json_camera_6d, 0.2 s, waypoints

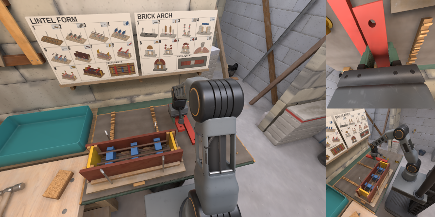R 80 60 772, 0 72 70, -97 17 -17, 35. Base. Head -12 44. Camera 677, 0 -72 -69
{"arm": {"position": [0.080, 0.060, 0.772], "rotation": [0.245, 0.673, -0.697, -0.970, 0.173, -0.174], "gripper": 0.035}, "base": [0.000, 0.000, 0.000], "head": [-0.209, 0.767]}

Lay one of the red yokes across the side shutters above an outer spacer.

{"arm": {"position": [0.073, 0.028, 0.720], "rotation": [0.245, 0.672, -0.699, -0.970, 0.172, -0.174], "gripper": 0.000}, "base": [0.000, 0.000, 0.000], "head": [-0.208, 0.766]}
